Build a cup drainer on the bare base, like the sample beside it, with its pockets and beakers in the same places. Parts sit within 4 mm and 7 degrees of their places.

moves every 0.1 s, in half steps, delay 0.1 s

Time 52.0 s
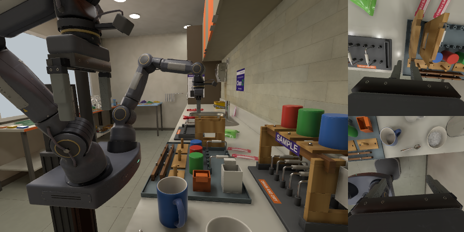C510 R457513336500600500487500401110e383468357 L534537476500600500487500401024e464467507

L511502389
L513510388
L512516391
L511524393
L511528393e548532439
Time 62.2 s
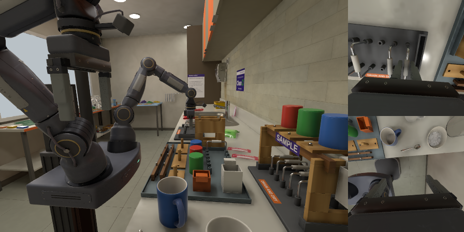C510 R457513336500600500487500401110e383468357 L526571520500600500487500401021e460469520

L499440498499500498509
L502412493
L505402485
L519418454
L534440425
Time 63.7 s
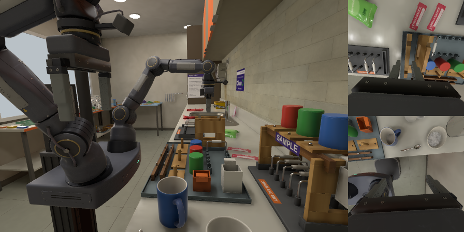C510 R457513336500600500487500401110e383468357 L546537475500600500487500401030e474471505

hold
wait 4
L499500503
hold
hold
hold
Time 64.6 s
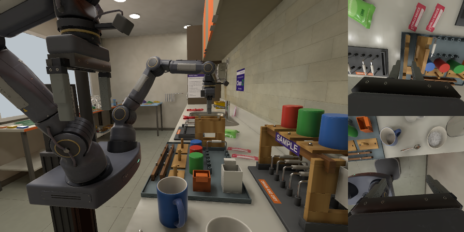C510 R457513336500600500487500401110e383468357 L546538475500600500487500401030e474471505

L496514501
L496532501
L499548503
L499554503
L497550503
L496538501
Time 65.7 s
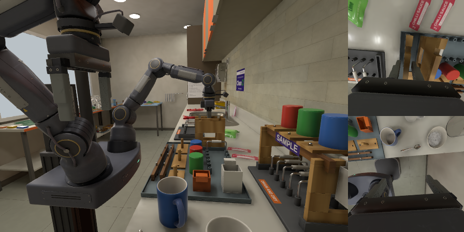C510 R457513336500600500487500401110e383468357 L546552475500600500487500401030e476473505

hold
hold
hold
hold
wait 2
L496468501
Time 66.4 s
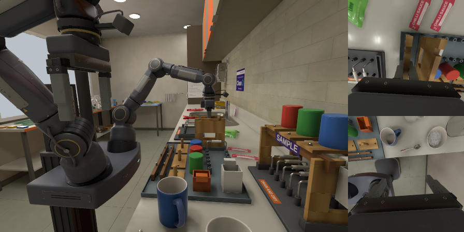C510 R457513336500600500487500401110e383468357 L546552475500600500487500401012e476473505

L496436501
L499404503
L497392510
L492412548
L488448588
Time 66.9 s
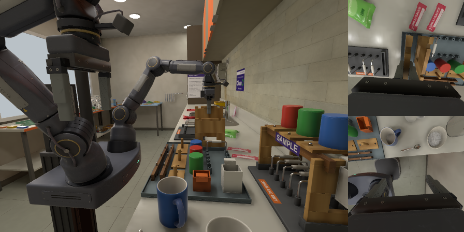C510 R457513336500600500487500401110e383468357 L546535476500600500486500401012e473471505

L485476613
L485484617
L483486618
L483484620
L483484618
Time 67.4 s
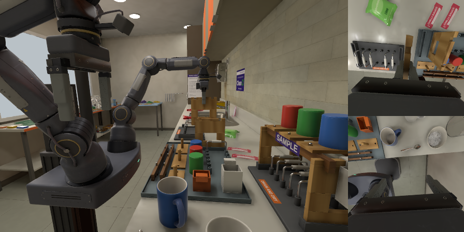C510 R457513336500600500487500401110e383468357 L543527503500600500486500401012e465469513

L483484620
L483484618
L483484618
L484484615
L483484618
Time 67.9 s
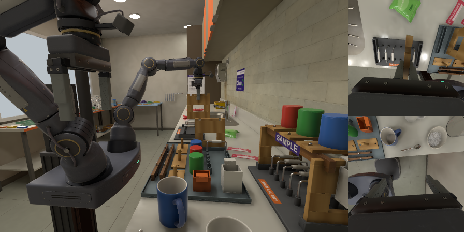C510 R457513337500600500487500401110e383468357 L539524533500600500486500401012e462470520

L483486618
L483490613
L483506613
L484526609
L487558589500498500500
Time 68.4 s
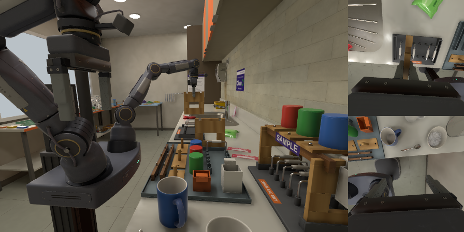C510 R457513336500600500487500401110e383468357 L536522564500600500486500401012e468477528

L489582566
L491588540
L496572517
L497542503
hold
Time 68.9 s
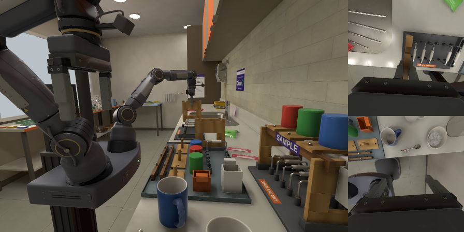C510 R457513337500600500487500401110e383468357 L534542579500600500487500401012e469484535

hold
hold
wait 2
L497496497
hold
L497496497
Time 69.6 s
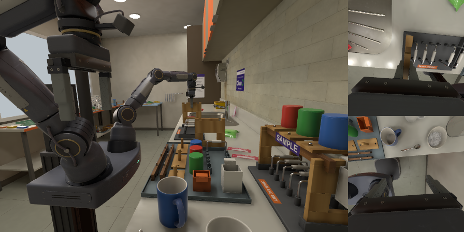C510 R458513337500600500487500401110e383468357 L534543579500600500487500401012e469483535

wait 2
L497496499
L497498499
L498504501500502500500
L498512501
L498518501e497506508
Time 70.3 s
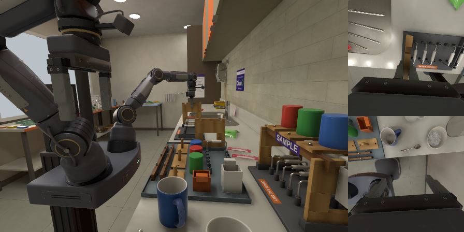C510 R457513337500600500487500401110e383468357 L534544579500600500487500401012e469483535

L498516501
L497508499
hold
hold
hold
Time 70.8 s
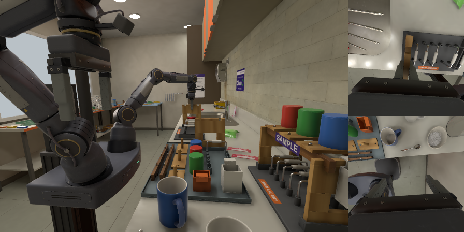C510 R458513337500600500487500401110e383468357 L534547579500600500487500401012e469484536

L497504499
L497512499
L497516499
L497516499500500500512
L497510499
L497502499
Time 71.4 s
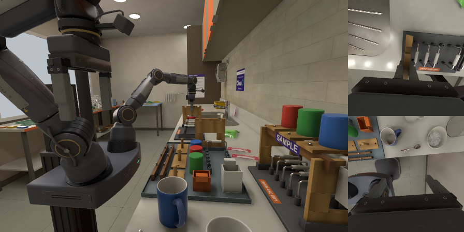C510 R458513337500600500487500401110e383468357 L534551579500600500487500401012e469485536

hold
hold
hold
hold
hold
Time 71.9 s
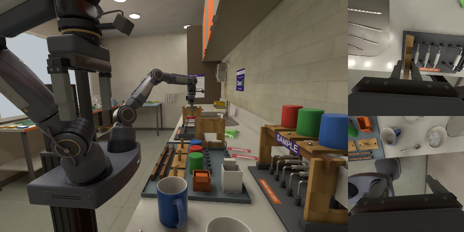C510 R457513337500600500487500401110e383468357 L534551579500600500487500401024e469485536

L497494499
L497472499
L497442499
L497414499
L498402490500500500506
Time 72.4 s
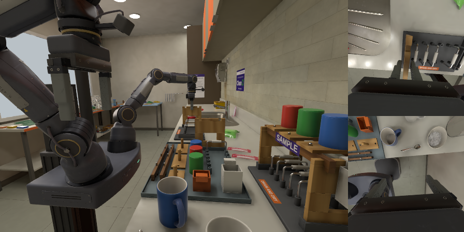C510 R457513337500600500487500401110e383468357 L534543579500600500486500401024e469484535

L501426457
L505462417
L506486393
L507496388
L509500388
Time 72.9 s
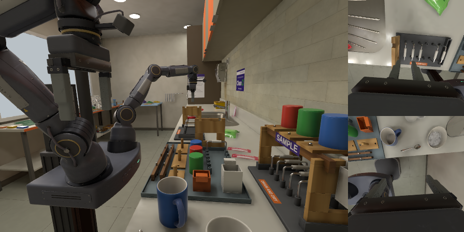C510 R457513337500600500487500401110e383468357 L535531565500600500487500401030e466477529

L509502388
L509502389
L509500388
L509500389
L507500388
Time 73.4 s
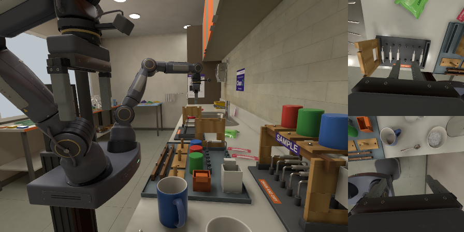C510 R457513336500600500487500401110e383468357 L538531536500600500487500401030e461470521

L508502390
L509502389
L509502388
L508500390
L507500388
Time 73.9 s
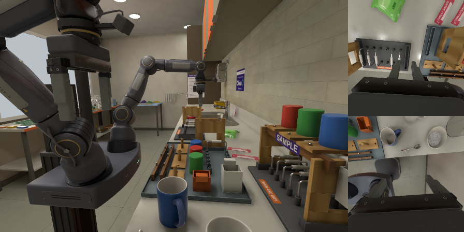C510 R457513336500600500487500401110e383468357 L540532504500600500487500401030e463468513

L508502390
L508502390e532508471
L508500392
L508500392
L509504394
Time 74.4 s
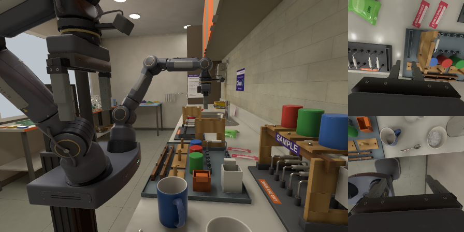C510 R458513336500600500487500401110e383468357 L543532475500600500487500401030e472470504

L506518419
L502530450
L499524479
L498510494
hold
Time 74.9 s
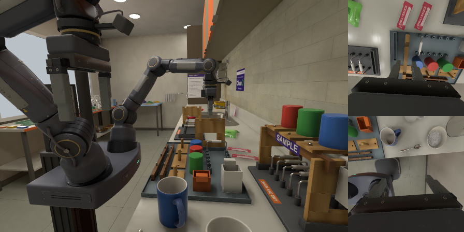C510 R457513336500600500487500401110e383468357 L544537460500600500487500401030e476472498

hold
L499498503
hold
L500498504
hold
L500498504
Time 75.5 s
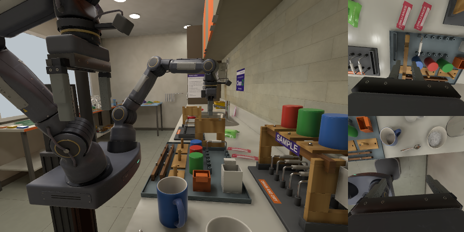C510 R457513336500600500487500401110e383468357 L544537460500600500486500401030e476472499

hold
hold
hold
L496516501
L496534501
L497550503
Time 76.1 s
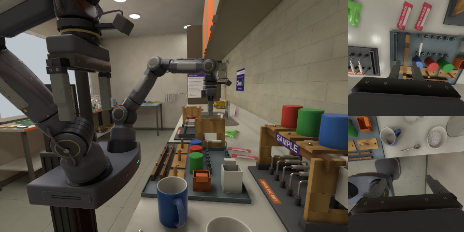C510 R457513336500600500487500401110e383468357 L544540460500600500487500401030e476472499

L496554501
L496552501
L498542501
L499524503
L498508501
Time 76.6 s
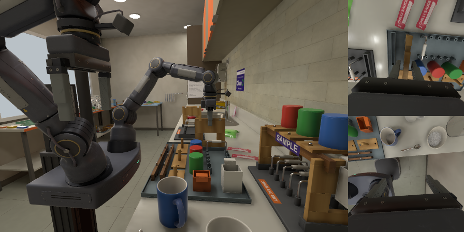C510 R457513336500600500487500401110e383468357 L544551460500600500486500401030e478474499

hold
L498498501500498500470
hold
hold
hold
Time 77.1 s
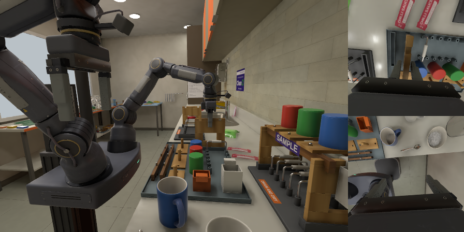C510 R457513336500600500487500401110e383468357 L544553460500600500487500401018e479474499

hold
hold
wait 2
L496468501
L496434501
L497404503
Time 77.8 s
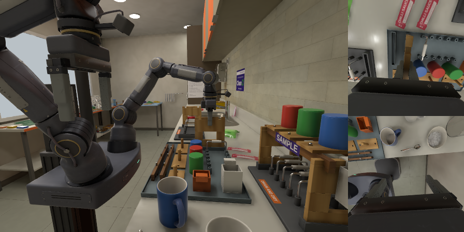C510 R458513336500600500487500401110e383468357 L544549460500600500487500401012e478474499

L492396514
L480430548
L465474588
L457504613
L452510617
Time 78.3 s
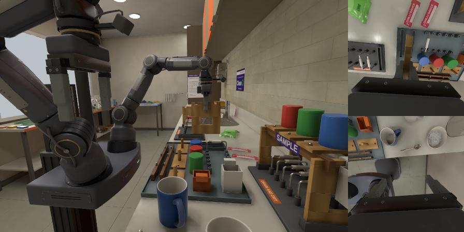C510 R457513336500600500487500401110e383468357 L539533473500600500487500401012e470469504

L454510609
L455510607
L455510607
L456514604
L467528577
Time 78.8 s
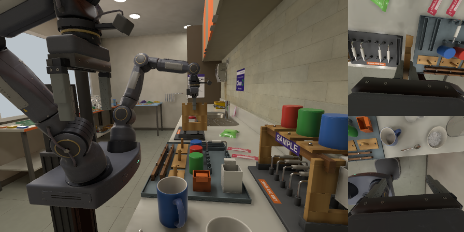C510 R457513336500600500487500401110e383468357 L527537504500600500487500401012e451464516

L481542546
L492532518
hold
hold
hold
hold
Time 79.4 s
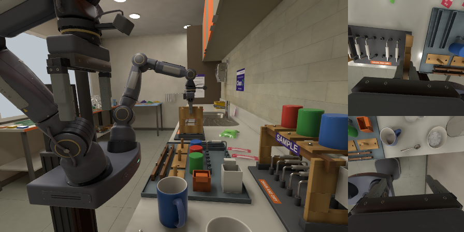C510 R457513336500600500487500401110e383468357 L525543510500600500487500401012e450464517

hold
L497498499
hold
L497498499
L497498499499502498500
hold
L498498501500500500500
L498504501
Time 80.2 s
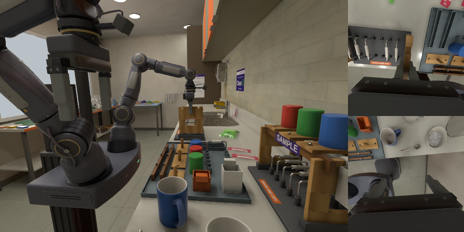C510 R457513336500600500487500401110e383468357 L524543509500600500487500401012e449464517

L498510501
L496518501500502500500
L498520501
L498514501
hold
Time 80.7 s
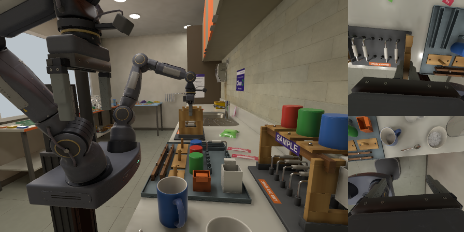C510 R457513336500600500487500401110e383468357 L524547510500600500486500401012e451464517

hold
L497498499
L497500499
L497506499
L498512501
L498516501
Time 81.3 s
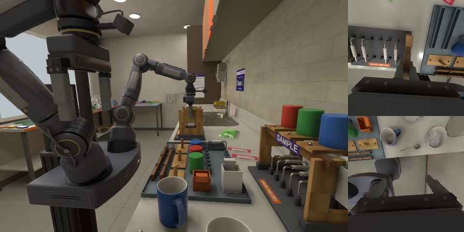C510 R457513336500600500487500401110e383468357 L524548509500600500486500401012e451464517

L497516499500500500512
L497510499
hold
hold
L498500501
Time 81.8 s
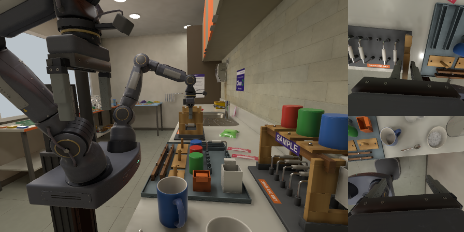C510 R457513336500600500487500401110e383468357 L524551509500600500486500401024e452465517

hold
hold
L498470501
L498438501
L497408499
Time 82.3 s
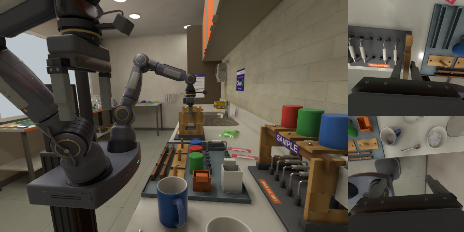C510 R457513336500600500487500401110e383468357 L525545509500600500486500401024e450464517

L501404491
L514442458
L528492421
L535528401
L535536401e560516484
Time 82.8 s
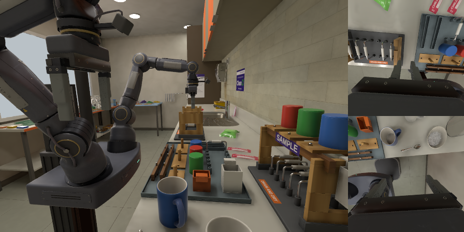C510 R457513336500600500487500401110e383468357 L528535498500600500486500401024e451464515

L535540401
L533540402
L535540399
L535538401
L536538399
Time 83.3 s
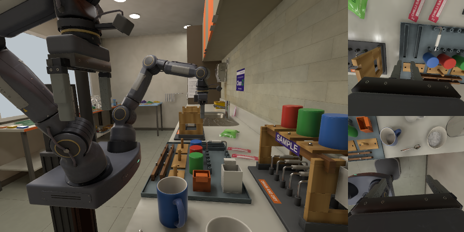C510 R457513336500600500487500401110e383468357 L539546470499600500486500401024e471470505

L535538401499498498500
L533538402
L532538409
L524546427
L514546458
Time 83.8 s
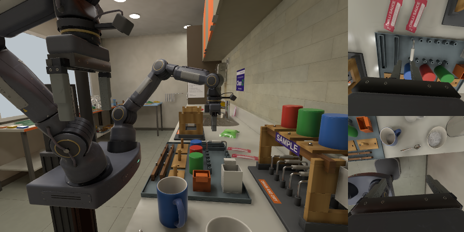C510 R457513336500600500487500401110e383468357 L547556447500600501487501401024e484477492

L507530485
hold
L498500501
hold
hold
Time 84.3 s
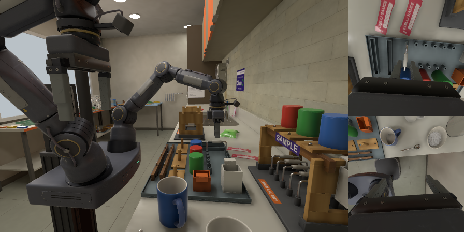C510 R457513336500600500487500401110e383468357 L548561443500600500487500401024e488481488

hold
L499498503
L498498505
hold
hold
hold
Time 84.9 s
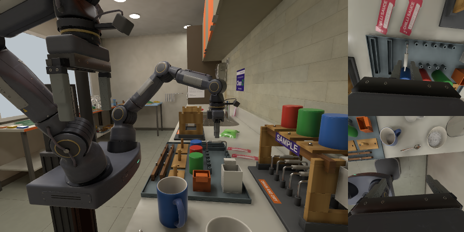C510 R457513336500600500487500401110e383468357 L548561443500600500487500401024e487481488

L498516501
L500536500
L499546503
L501540502
L499526503
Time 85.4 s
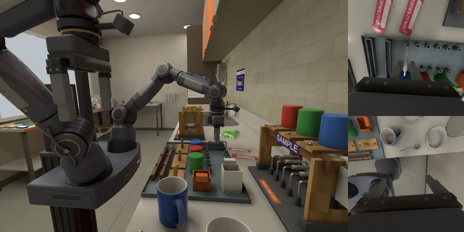C510 R457513336500600500487500401110e383468357 L548569443500600500487500401024e490483487

hold
hold
L498498501500500500476
hold
hold
hold
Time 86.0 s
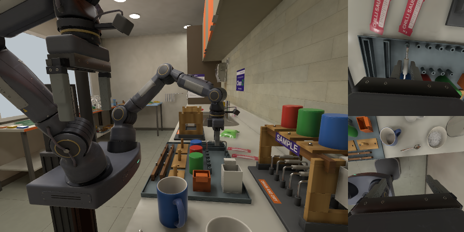C510 R457513336500600500487500401110e383468357 L548571443500600500487500401013e490484487

hold
hold
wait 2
L499470503
L499438503
L498408505
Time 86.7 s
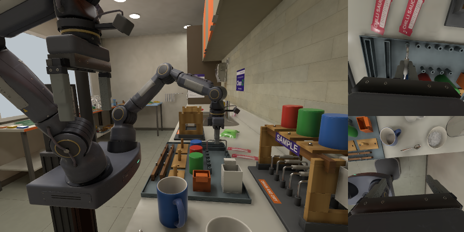C510 R457513336500600500487500401110e383468357 L549565443500600500487500401011e488482488

L495398515
L487408545
L479430581
L477446603
L477450603e453474563
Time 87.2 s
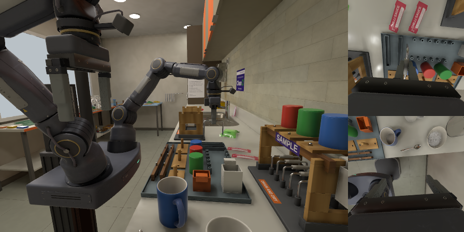C510 R457513336500600500487500401110e383468357 L546546454500600500487500401011e481475494

L475448604
L475448604
L475446604
L476448599
L476448601
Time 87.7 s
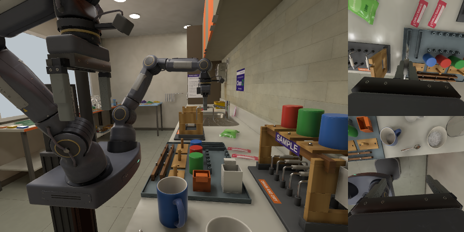C510 R457513336500600500487500401110e383468357 L540533481500600500487500401011e469469508

L477450603500500500500
L477454603
L477462603
L475492604
L476526601
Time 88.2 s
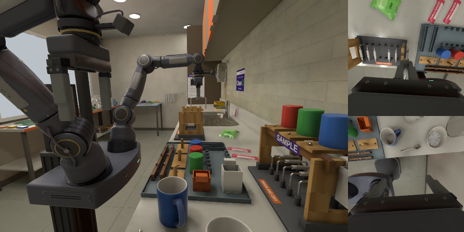C510 R457513336500600500487500401110e383468357 L535522508500600500487500401011e458466515

L478558590
L482574582
L483586573
L482588567
L483594562
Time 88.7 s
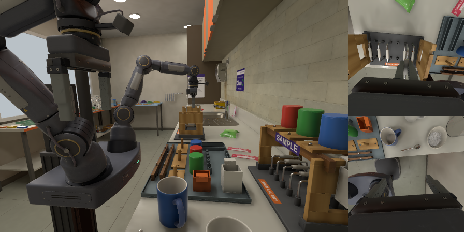C510 R457513336500600500487500401110e383468357 L530542531500600500487500401011e454467521

L486592554
L490586536
L494570519
L496542506
hold
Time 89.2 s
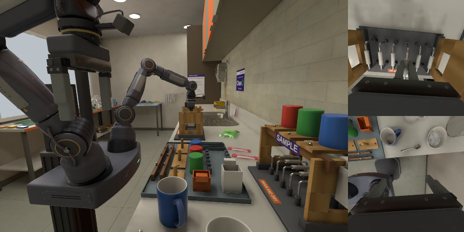C510 R457513337500600500487500401110e383468357 L529561539500600500487500401011e458470524

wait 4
L499498498
hold
L499498498
hold
hold
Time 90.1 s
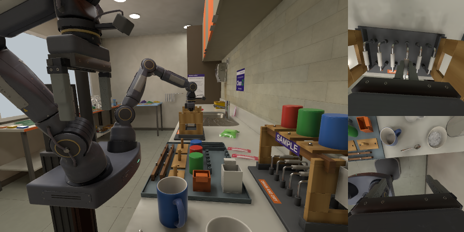C510 R457513336500600500487500401110e383468357 L529561539500600500487500401011e459470524

L497504499
L496510500
L496518500
L498520501
L498514501
hold
